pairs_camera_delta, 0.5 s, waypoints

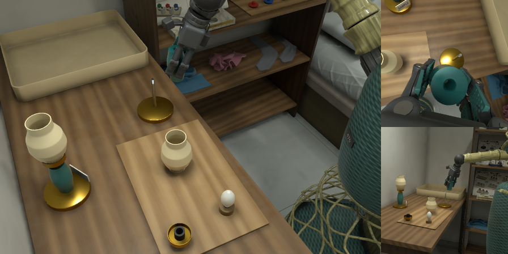R -42 -179 997, -38 65 66, 3 -71 71, 51. Base. Camera 1597, 0 -71 -70

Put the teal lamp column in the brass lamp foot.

position x=-76 y=-34 z=+30 rotation rx=+0.3 ry=-2.8 rz=-2.1 grip=-10 | base forward=+0 left=+0 turn_left=+0.0
